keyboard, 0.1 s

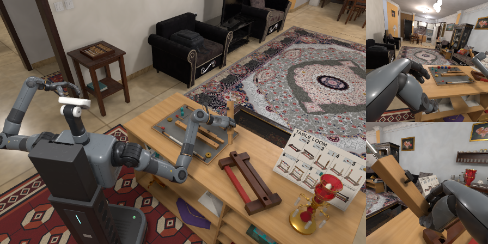R 304 970 1081, 59 72 36, 78 -40 -49, 24, tips 16 26 123, 25 67 125, 6 67 124, -14 42 57. L -648 864 1198, 67 66 -34, -57 18 -80, 55, tips 17 -11 124, 27 -83 125, 6 -83 125, -16 -83 121. Base. Camera 1223, 1 66 75, 100 -2 0

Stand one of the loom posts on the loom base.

R> d2 r2 s9 i3 e3 x14
